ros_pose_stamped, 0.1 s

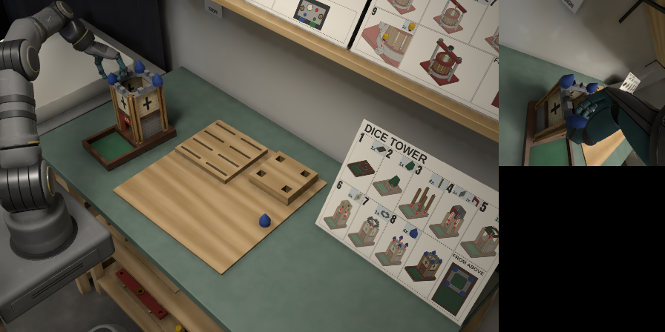R 471 303 214, 1 -1 -100, 67 -74 1, 28, tips 12 17 105, 20 57 106, 5 60 105. Base. Camera -201 -939 1119, 51 53 -68, 71 -70 0
pose: {position: {x: 0.4709, y: 0.3026, z: 0.2144}, orientation: {x: 0.933, y: 0.360, z: 0.001, w: 0.007}}
gripper: {position: 0.0283}
thumb: {thumb_x: 0.0125, thumb_y: 0.0174, thumb_z: 0.1046}
index: {index_x: 0.0202, index_y: 0.0569, index_z: 0.1055}
middle: {middle_x: 0.0048, middle_y: 0.0597, middle_z: 0.1051}
base: {forward: 0.0000, left: 0.0000, turn_left: 0.000}

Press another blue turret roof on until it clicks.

pose: {position: {x: 0.4698, y: 0.3017, z: 0.2259}, orientation: {x: 0.933, y: 0.361, z: -0.003, w: 0.003}}
gripper: {position: 0.0336}
thumb: {thumb_x: 0.0125, thumb_y: 0.0164, thumb_z: 0.1046}
index: {index_x: 0.0203, index_y: 0.0620, index_z: 0.1054}
middle: {middle_x: 0.0048, middle_y: 0.0623, middle_z: 0.1051}
base: {forward: 0.0000, left: -0.0002, turn_left: 0.000}
